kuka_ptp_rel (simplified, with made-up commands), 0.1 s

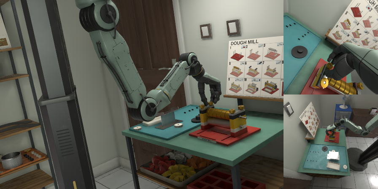R joints -29 13 109 -5 -86 6, 570 273 908, -1 -1 -100, 93 36 -1, 31, tips 19 31 149, 31 81 150, 9 81 149, -13 48 80. Torso joints 665. Base. Camera -1 -1158 1300, 16 97 -20, 97 -19 -16

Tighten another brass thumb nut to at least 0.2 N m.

PTP_REL {A1 2.12, A2 0.60, A3 -1.05, A4 5.88, A5 -0.40, A6 -8.51}
GRIP(30.8)
